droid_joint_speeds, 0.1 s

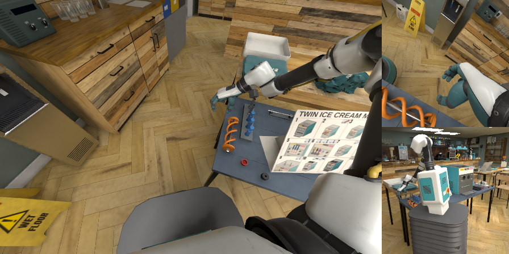R joints -45 140 95 22 37 69, 515 -262 844, -11 4 -99, 47 89 -1, 46, tips 15 16 124, 24 77 125, 6 77 125, -10 40 66, -21 39 60. Torso joints 234. Base. Head -12 48. Camera 134 -20 1316, 54 -13 -83, -20 -98 2

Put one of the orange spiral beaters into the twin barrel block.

[0.05, 0.06, -0.07, -0.66, -0.11, 0.78, 0.52, 0.000, 0.000, 0.000, 0.000, 0.000, 0.000, 0.000, 0.000, 0.000, 0.000, 0.000, 0.000, 0.000, 0.000, 0.000, 0.000, 0.000, 0.000, 0.00, 0.00, 0.00]
